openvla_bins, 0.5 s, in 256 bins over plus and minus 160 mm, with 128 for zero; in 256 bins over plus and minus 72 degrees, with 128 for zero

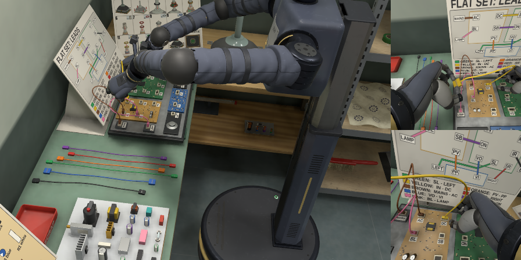R -255 -178 1758, -11 94 32, -94 -20 27, 11, tips 15 29 124, 15 65 125, 6 44 74, -10 41 66, -22 39 60. L -244 -131 1569, 6 32 94, 96 -27 3, 8, tips 18 -32 106, 17 -65 107, 6 -45 62, -10 -43 56, -22 -42 51. Base. Camera 1899, 7 -75 -65

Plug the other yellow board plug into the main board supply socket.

160 95 65 100 181 120 30 128 128 128 128 128 128 128 128 128 128 128 128 128 128 128 159 119 130 126 93 123 0 128 128 128 128 128 128 128 128 128 128 128 128 128 128 128 128 128 128
